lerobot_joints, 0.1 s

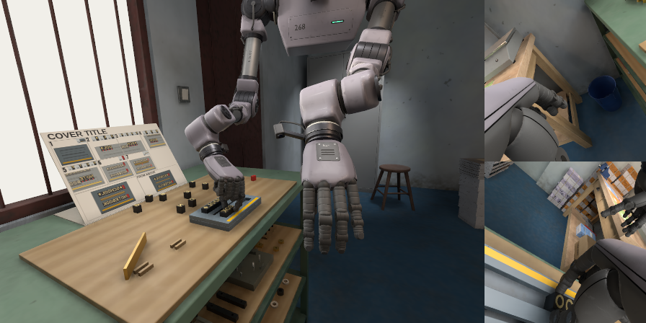R joints 1 9 86 42 -66 -73, 443 -244 50, 12 -4 -99, 48 88 2, 9, tips 15 29 124, 22 61 126, 5 45 63, -12 43 56, -28 40 51. L joints 35 -18 41 152 42 -159, 621 -38 105, 0 0 -100, -100 0 0, 96, tips 15 12 123, 26 -105 124, 5 -106 125, -16 -106 122, -40 -102 103. Torso joints 678. Base. Camera 990 -59 292, -95 -25 -21, -24 97 -5
{"right_j1.pos": 1.4, "right_j2.pos": 8.7, "right_j3.pos": 86.0, "right_j4.pos": 42.1, "right_j5.pos": -65.6, "right_j6.pos": -72.7, "right_grip.pos": 10, "right_thumb_x.pos": 14.8, "right_thumb_y.pos": 28.8, "right_thumb_z.pos": 124.3, "right_index_x.pos": 21.7, "right_index_y.pos": 61.5, "right_index_z.pos": 125.7, "right_middle_x.pos": 5.0, "right_middle_y.pos": 44.6, "right_middle_z.pos": 63.2, "right_ring_x.pos": -11.8, "right_ring_y.pos": 42.8, "right_ring_z.pos": 55.7, "right_little_x.pos": -27.7, "right_little_y.pos": 39.8, "right_little_z.pos": 50.9, "left_j1.pos": 34.7, "left_j2.pos": -18.3, "left_j3.pos": 40.8, "left_j4.pos": 152.0, "left_j5.pos": 41.9, "left_j6.pos": -159.2, "left_grip.pos": 100, "left_thumb_x.pos": 15.0, "left_thumb_y.pos": 12.0, "left_thumb_z.pos": 123.1, "left_index_x.pos": 25.9, "left_index_y.pos": -105.4, "left_index_z.pos": 124.4, "left_middle_x.pos": 5.0, "left_middle_y.pos": -106.2, "left_middle_z.pos": 125.3, "left_ring_x.pos": -16.1, "left_ring_y.pos": -106.3, "left_ring_z.pos": 121.7, "left_little_x.pos": -39.7, "left_little_y.pos": -102.0, "left_little_z.pos": 103.2, "t1.pos": 678.1, "forward.pos": 0.0, "left.pos": 0.0, "turn_left.pos": 0.0}

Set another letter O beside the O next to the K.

{"right_j1.pos": 1.2, "right_j2.pos": 8.7, "right_j3.pos": 86.8, "right_j4.pos": 41.9, "right_j5.pos": -66.1, "right_j6.pos": -72.2, "right_grip.pos": 12, "right_thumb_x.pos": 14.7, "right_thumb_y.pos": 26.6, "right_thumb_z.pos": 124.4, "right_index_x.pos": 21.7, "right_index_y.pos": 64.5, "right_index_z.pos": 125.7, "right_middle_x.pos": 5.0, "right_middle_y.pos": 44.6, "right_middle_z.pos": 63.1, "right_ring_x.pos": -11.6, "right_ring_y.pos": 42.4, "right_ring_z.pos": 56.0, "right_little_x.pos": -27.3, "right_little_y.pos": 39.5, "right_little_z.pos": 51.4, "left_j1.pos": 34.7, "left_j2.pos": -18.3, "left_j3.pos": 40.9, "left_j4.pos": 152.0, "left_j5.pos": 41.9, "left_j6.pos": -159.2, "left_grip.pos": 100, "left_thumb_x.pos": 15.0, "left_thumb_y.pos": 11.9, "left_thumb_z.pos": 123.1, "left_index_x.pos": 25.9, "left_index_y.pos": -105.4, "left_index_z.pos": 124.4, "left_middle_x.pos": 5.0, "left_middle_y.pos": -106.2, "left_middle_z.pos": 125.3, "left_ring_x.pos": -16.1, "left_ring_y.pos": -106.3, "left_ring_z.pos": 121.7, "left_little_x.pos": -39.7, "left_little_y.pos": -102.0, "left_little_z.pos": 103.2, "t1.pos": 678.1, "forward.pos": 0.1, "left.pos": 0.0, "turn_left.pos": 0.0}
